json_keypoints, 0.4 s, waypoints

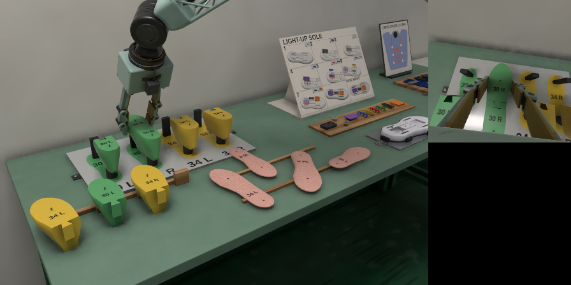R 635 -908 102, 0 -44 -90, -100 0 0, 67. Camera 1027 97 570, -49 -75 -45, -83 55 0
{"arm": {"points": [634.3, -855.2, 209.7, 678.1, -907.6, 101.8, 591.2, -907.7, 101.6]}}

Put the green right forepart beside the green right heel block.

{"arm": {"points": [634.3, -855.2, 209.8, 686.1, -907.5, 102.0, 583.2, -907.7, 101.8]}}
